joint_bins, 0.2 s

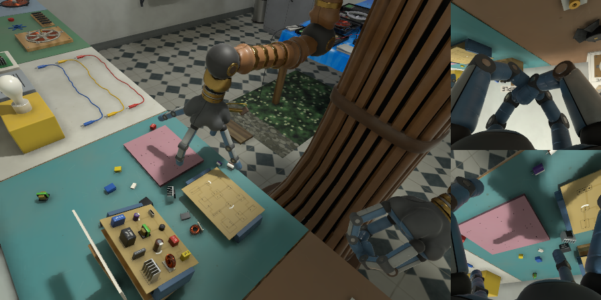R joints -7 -9 -1 109 -7 -90 -20, 491 -211 87, 20 -10 -98, 87 47 13, 165, tips 0 -93 179, 143 0 160, 0 91 179, -146 0 158. L joints -33 -49 23 121 30 -27 -60, 392 275 134, 73 -26 -64, -18 82 -54, 0, tips 0 -3 137, 9 6 153, -1 -5 154, -5 7 154. Torso joints 614. Base. Camera 765 309 652, -42 -57 -70, -84 54 6

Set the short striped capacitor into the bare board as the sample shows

133 119 122 129 140 129 161 193 128 132 128 128 128 128 128 122 128 128 128 128 128 128 128 128 128 128 128 0 128 128 128 128 128 128 128 128 128 128 128 128 128 128 128 128
